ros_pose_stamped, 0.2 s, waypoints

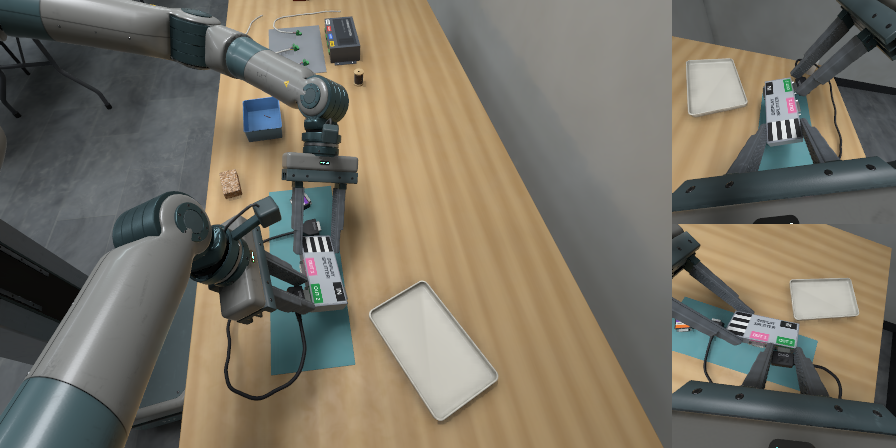R 564 -288 126, 44 -2 -90, 3 -100 3, 39. L 609 -194 96, -26 -71 -65, -95 6 31, 60. Camera 578 -502 650, 12 53 -84, 97 -26 -2
right_pose: {position: {x: 0.5644, y: -0.2876, z: 0.1260}, orientation: {x: 0.974, y: 0.016, z: 0.226, w: 0.012}}
right_gripper: {position: 0.0387}
left_pose: {position: {x: 0.6095, y: -0.1942, z: 0.0962}, orientation: {x: 0.666, y: -0.618, z: 0.160, w: 0.385}}
left_gripper: {position: 0.0597}

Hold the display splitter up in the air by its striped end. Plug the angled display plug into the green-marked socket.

right_pose: {position: {x: 0.5696, y: -0.2878, z: 0.1246}, orientation: {x: 0.971, y: -0.017, z: 0.235, w: 0.038}}
right_gripper: {position: 0.0288}
left_pose: {position: {x: 0.6032, y: -0.1940, z: 0.0981}, orientation: {x: 0.647, y: -0.633, z: 0.151, w: 0.398}}
left_gripper: {position: 0.0496}
